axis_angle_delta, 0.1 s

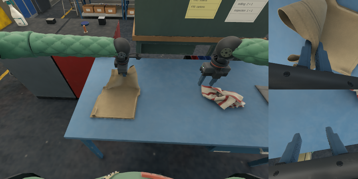R 586 -379 1033, -1 0 -100, -4 -100 0, 50. L 692 57 1003, 24 -1 -97, -97 4 -24, 10. Base. Head 0 50. Camera 140 -3 1522, 64 0 -77, 0 -100 0

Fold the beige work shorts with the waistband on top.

right position: 0.0 0.0 0.0
left position: -0.3 0.0 0.0; rotation: 0.05 -1.00 -0.01 0.5; gripper: 0.0
